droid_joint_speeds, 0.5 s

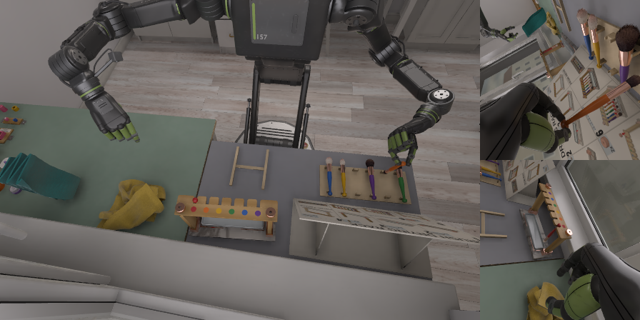R joints 71 74 -57 92 107 -74 -36, 473 -369 294, 1 0 -100, 62 78 1, 22, tips 15 21 124, 15 72 125, 7 44 74, -10 40 66, -21 39 60. L joints -30 29 42 108 114 -61 -156, 372 423 166, 97 6 -23, -6 100 0, 2, tips 15 -35 125, 16 -60 125, 7 -45 63, -10 -43 56, -22 -41 51. Torso joints 431. Base. Camera 819 71 871, -46 -17 -87, -20 98 -8

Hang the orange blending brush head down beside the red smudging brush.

[0.00, 0.00, 0.00, 0.00, 0.00, 0.00, 0.00, 0.77, 0.000, 0.000, 0.000, 0.000, 0.000, 0.000, 0.000, 0.000, 0.000, 0.000, 0.000, 0.000, 0.000, 0.000, 0.000, 0.09, -0.15, -0.36, 0.36, -0.22, 0.29, 0.03, 1.00, 0.000, 0.000, 0.000, 0.000, 0.000, 0.000, 0.000, 0.000, 0.000, 0.000, 0.000, 0.000, 0.000, 0.000, 0.000, 0.000, 0.000, 0.000, 0.000]
